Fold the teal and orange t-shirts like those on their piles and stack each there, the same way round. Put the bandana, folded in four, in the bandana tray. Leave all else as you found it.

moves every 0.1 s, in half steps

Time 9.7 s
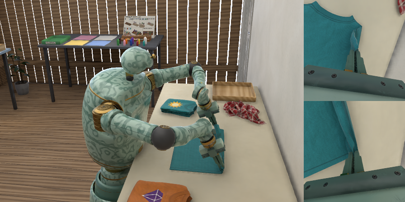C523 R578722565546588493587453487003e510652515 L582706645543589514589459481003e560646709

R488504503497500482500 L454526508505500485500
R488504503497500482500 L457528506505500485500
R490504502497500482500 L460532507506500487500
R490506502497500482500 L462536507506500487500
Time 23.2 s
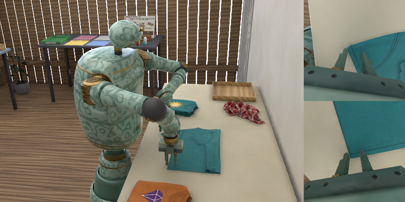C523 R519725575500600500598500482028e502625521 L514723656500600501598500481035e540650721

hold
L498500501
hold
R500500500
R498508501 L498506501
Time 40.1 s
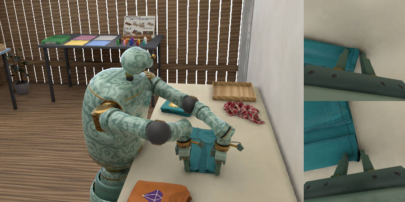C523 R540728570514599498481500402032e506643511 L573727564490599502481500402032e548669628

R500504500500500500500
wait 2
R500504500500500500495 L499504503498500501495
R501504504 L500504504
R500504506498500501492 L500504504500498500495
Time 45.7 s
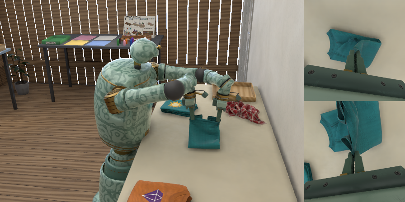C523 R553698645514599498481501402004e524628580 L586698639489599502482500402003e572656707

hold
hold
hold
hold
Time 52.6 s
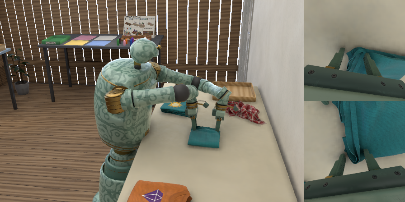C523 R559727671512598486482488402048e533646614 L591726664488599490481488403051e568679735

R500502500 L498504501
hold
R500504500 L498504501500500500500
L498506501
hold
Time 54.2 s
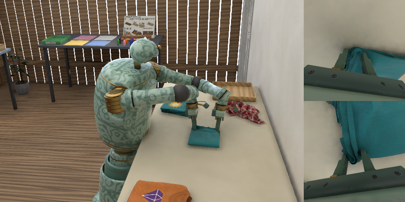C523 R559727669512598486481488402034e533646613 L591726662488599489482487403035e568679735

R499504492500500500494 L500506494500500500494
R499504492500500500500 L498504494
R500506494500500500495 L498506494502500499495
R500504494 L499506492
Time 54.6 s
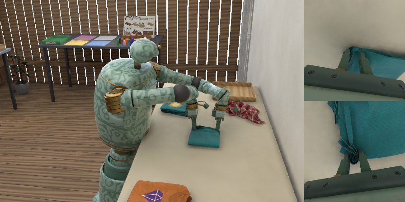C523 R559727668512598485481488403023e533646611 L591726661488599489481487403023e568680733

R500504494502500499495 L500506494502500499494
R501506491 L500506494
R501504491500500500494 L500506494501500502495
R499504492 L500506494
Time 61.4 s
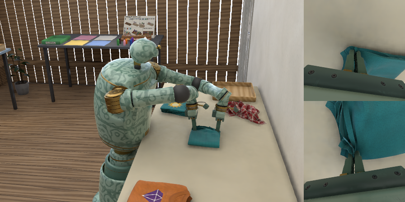C523 R559727666512598486481488402005e533645609 L590726659488599489482487403005e569679732

R500494500501500502513 L498498501501500502513
R501492502 L501494502
R500490504498500501515 L500490504500502500515
R499490509496500501500 L500490511496502500500
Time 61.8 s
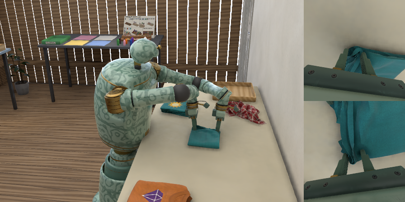C523 R559725666511598485481487403033e533644610 L590724660488599489481487403033e569678732

R501492514494498500515 L502492516494500500515
R503496518492498501500 L504496520492498501500
R502498516490500502507 L500498517492500501506
R500502511 L500502511494500502500
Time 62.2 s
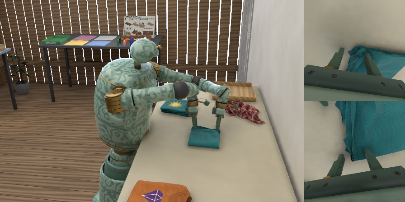C523 R559724670510597479482481403055e532644617 L591724663487598483481481404054e568679738

R500506504496500500500 L500506504494500502500
R498508501 L501510502
R498510501 L498510501
hold
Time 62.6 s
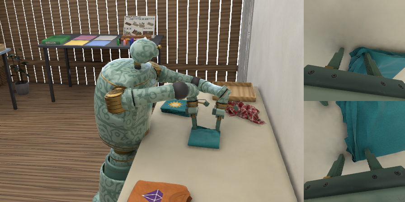C523 R559726670510597478482480404055e532645619 L591725664486597481482479404054e567681739

hold
L500500500
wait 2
L500494500
L497488499
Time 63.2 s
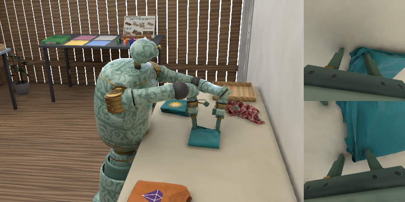C523 R559726670510597478482480404055e532645619 L591725664486597481482479404054e567681739

L497488497
L495492493
L494498491
L494504491
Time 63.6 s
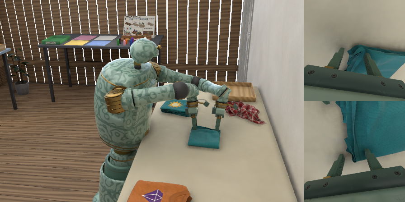C523 R559726670510597478482480404055e532645619 L591723662486597481482479404054e567680738

L495508493
L497508497
L500506500
hold
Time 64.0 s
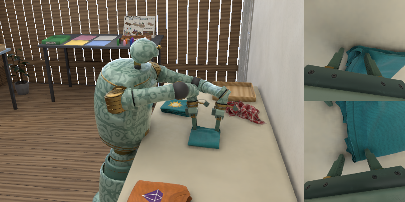C523 R559726670510597478482480404055e532645619 L590725662486597481482479404054e567681737

hold
hold
R499502498 L497500499499500498500
R499506496 L497504497
R499508496 L497506497
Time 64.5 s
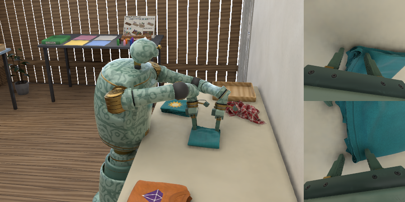C523 R559727670511597478482480404055e532645619 L590725662487597481482479404054e567681737

R499508496
R499508496498502501500
R499506498 L497506497
hold
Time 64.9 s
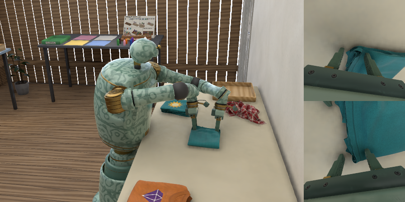C523 R559727670510597478481481404054e532645618 L590726662488598482481480404054e567681737

hold
R499504498
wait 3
R499506496498500501495 L497506497498500501495
R498506494 L498506494496500501500
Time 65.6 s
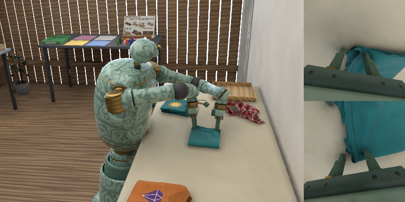C523 R559727670510597478481480404050e532645619 L590726661488598482482480404049e567681737

R499504492496500500496 L497504493494500502496
R499504492494500500500 L496504491494500502500
R499504492494500500495 L496504491494500502494
R500504489494500500500 L496506489494500502500
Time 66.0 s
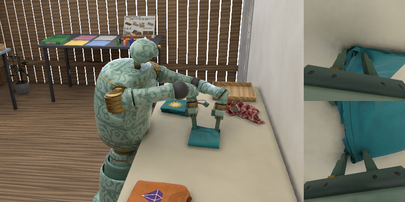C523 R559727669510596476481478404041e532645619 L590726661487597479482477404040e567682737

R500504489494500500495 L498504490494500500495
R499506487492500501500 L498504490492502501500
R498504490493500503494 L498504490492502501495
R497504488493500503500
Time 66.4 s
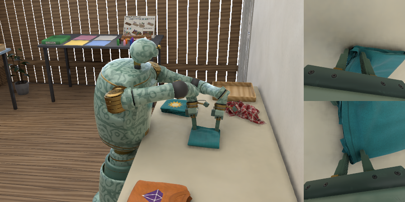C523 R559727668509596472482474405031e532645621 L589726659487596475482473405031e566683738

R498504490494500500495 L499504492494500502495
R500504489494500500500 L500504489492500501500
R499504492492500501495 L499504492492500501496
R499504492492500501500 L499504492492500501500
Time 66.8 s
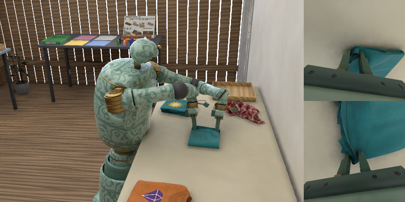C523 R559727666509594468482470407021e532646621 L589726658486595471482469407022e566684738

R499504492492500501496 L499504492492500501495
R499504492492500501500 L499504492494500500500
R499504492494500500495 L500504496494500500495
R500504494494500500500 L500506494494500500500
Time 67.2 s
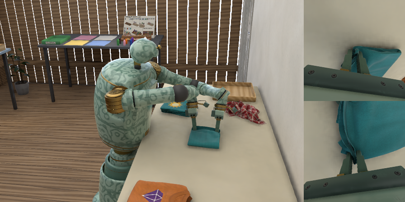C523 R559727665509593463482465408013e532650621 L589726657485593466482464408013e565686739

R500504494494500500500 L499504496496500500500
L499506498498500501500
hold
hold
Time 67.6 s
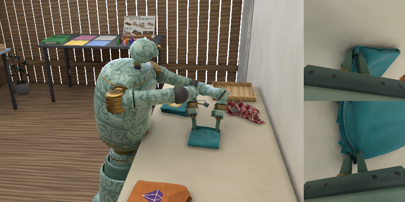C523 R559727665509592461482463409013e532652622 L589726656485592465482462409013e564686739

R499504498500500500493e502536488 L500506500500500500493
R499504498500500500493 L500506500500500500493
hold
L501506502
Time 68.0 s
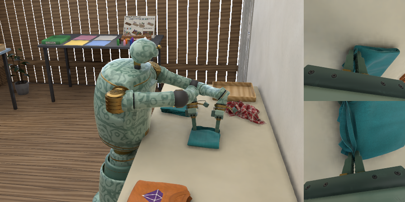C523 R558727665509592461482463409005e532656620 L589726656485592464482462409007e564686740

hold
R500504500501500502490
hold
R500504500500500500500
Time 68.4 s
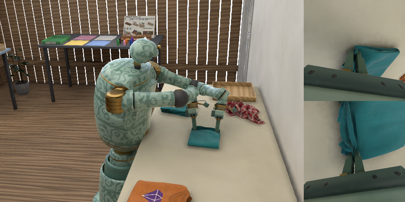C523 R558727665508592461482463409005e532656620 L589726656485592464482462409007e564686740

hold
hold
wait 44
R499496498504500500500 L501500502506500500500
R499490496508500499500 L500494500510500498500
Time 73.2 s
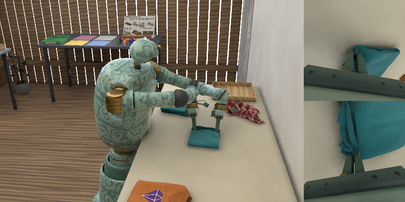C523 R558727665509592462482464409005e533656619 L589725656485592465482463409007e565686739

R500482494514500499500 L501486497516500498500
R499474496518498497500 L501476497518500497500
R498472494519498499500 L501472497520500496500
R498472494517500500500 L499474498519500499500
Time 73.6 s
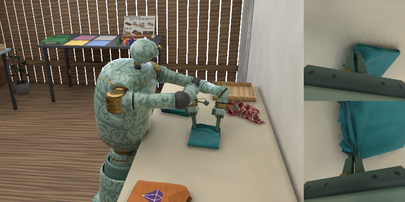C523 R558722664510596474482476405004e533655610 L589721656487596477482475405006e568680734

R499478496514500499500 L499478498514500499500
R499486498510500498500 L499484498510500498500
R499494498 L499492498506500500500
hold
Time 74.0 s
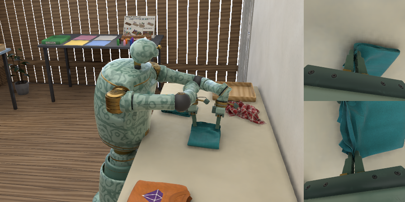C523 R558719663511598481482483403004e533654604 L589718655487598485482483403006e570675730

R498498501
hold
hold
R500500500
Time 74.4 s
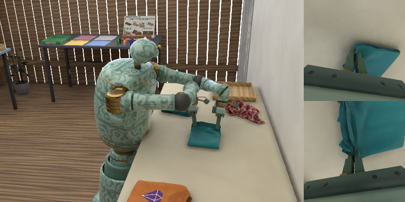C523 R558718663511598481482483403004e533654604 L589718655487598485482483403006e570675730

hold
hold
hold
R498486494504500499500 L499486496504500499500
R495472487508500499500 L496472491506500498500
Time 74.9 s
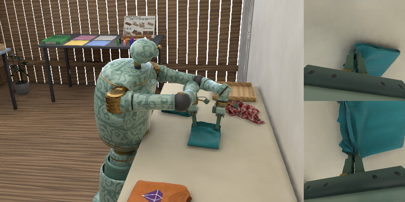C523 R558718663511598482482484403004e533654603 L589717655487598486482484403006e571675729

R494458479511500500500 L494458481510500498500
R493450477513500499500 L494450479513500499500
R492446475512500497500 L496446478512500497500
R493444477512500497500 L494444479512500497500
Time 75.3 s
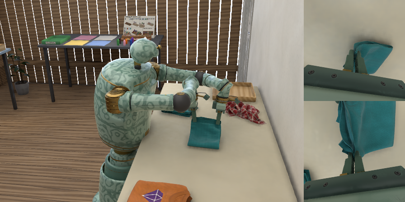C523 R557707658513599490482493402004e532649593 L588707651489599494482492402006e573665722

R494442479513500499500 L494442481512500497500
R494442479513500499500 L494442481512500497500
R494442479 L495444483
R493440481 L495442483
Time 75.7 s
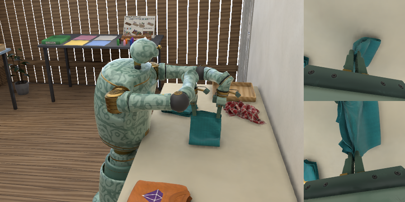C523 R556695653514599498482501402004e529644584 L587695646490599501482500402006e574654715

R493440483 L493440483
R493440483 L493440483
R493438483e488468487 L496440484
R494440485 L497442486
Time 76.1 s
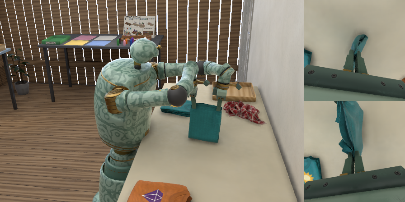C523 R555682649514599498482501402004e527636581 L586682643490599501482500402006e572644710

R496452489 L496452489
R497466493 L495468493
R497482497 L497484497
hold
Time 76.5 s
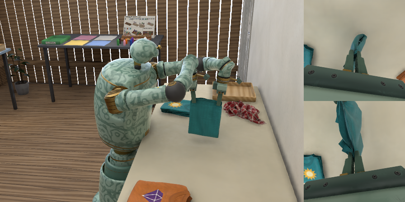C523 R555674647514599498482500402004e525631580 L586675641490599501482499402006e571638708

hold
hold
hold
R499500503
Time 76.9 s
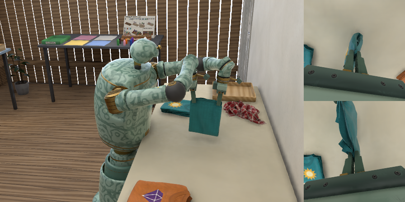C523 R555674647514599498482500402004e525631580 L586675641490599501482499402006e571638708

hold
hold
L500498500
hold
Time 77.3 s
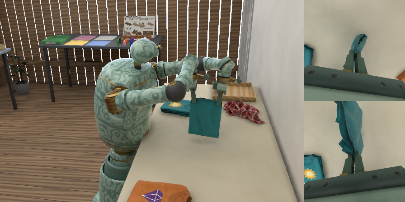C523 R555674647514599498482500402004e525631581 L586675641490599501482499402006e571638708

hold
hold
hold
hold
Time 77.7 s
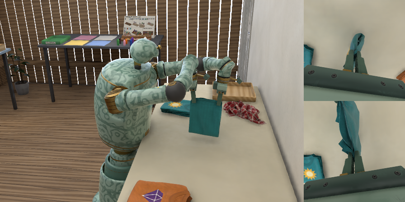C523 R555674647514599498482500402004e525631581 L586675641490599501482499402006e571638708

hold
hold
hold
hold
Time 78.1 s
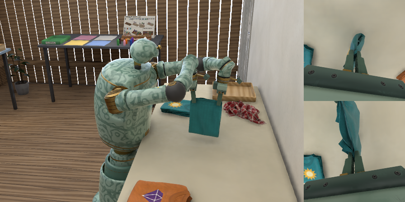C523 R555674647514599498482500402004e525631581 L586675641490599501482499402006e571638708

hold
hold
R494498496502494499500 L495498504500494500500
R488498492502486499500 L492496507500486500500
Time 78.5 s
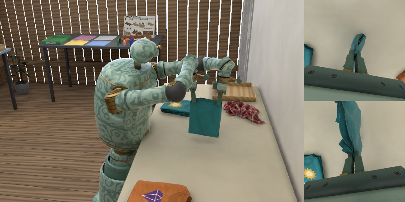C523 R554674647514599498483501401004e525631580 L586675641490599501483499401006e571638708

R483496485500480500500 L487494510502478499500
R480494482500474500500 L483494511502474499500
R478492483501470502500 L482492514500472500500
R480494482501470502500 L480494514500472500500
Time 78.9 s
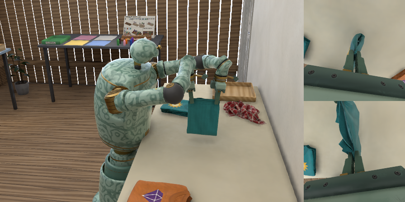C523 R551673643514599501502501400004e522631575 L582674644490600500502500400006e571636712

R483494483500472500500 L480494514500472500500
R483494483500472500500 L479492513500470500500
R484492481500472500500 L479492513501470502500
R484494483500470500500 L477492513501472502500
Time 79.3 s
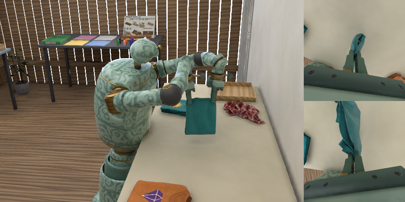C523 R547672639514599504523501403004e519631569 L578672646490599497523500403006e571633718

R484494483500470500500 L475494514500472500500
R484494483498472501500 L475494512500472500500
R487494484498472501500 L475492512500472500500
R489494483500470500500 L475494512500472500500
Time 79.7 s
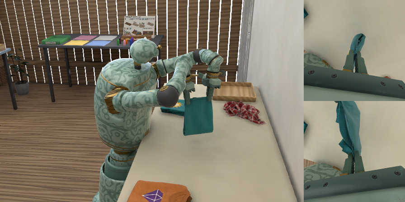C523 R544671635512599506543501410004e516630564 L573671649491599495543500410006e570630723

R489494483500470500500 L474494510500470500500
R487494484501472502500 L473492509501472502500
R490492485500472500500 L472492511500472500500
R490494487500470500500 L472494511500472500500
